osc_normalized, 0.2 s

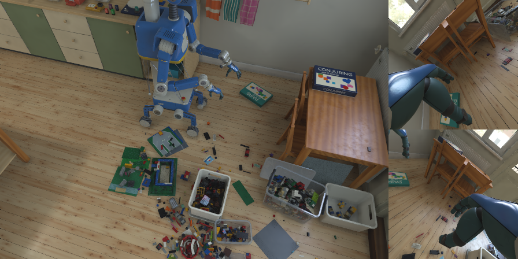R 435 -191 580, 0 12 -99, 100 0 0, 60, tips 15 9 124, 21 84 125, 4 84 125. L 532 110 556, 0 0 -100, -100 0 0, 94, tips 15 8 124, 21 -101 126, 4 -101 125. Base. Camera 610 -1681 2138, -14 58 -80, 97 24 1

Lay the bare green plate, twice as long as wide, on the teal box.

[0.000, 0.000, 0.000, 0.000, 0.000, 0.000, -0.26, 0.000, 0.000, 0.000, 0.000, 0.000, 0.000, 0.000, 0.000, 0.000, 0.000, 0.000, 0.000, 0.000, 0.000, 0.000, -0.96, 0.000, 0.000, 0.000, 0.000, 0.000, 0.000, 0.000, 0.000, 0.000, 0.167, 0.023, -0.112]
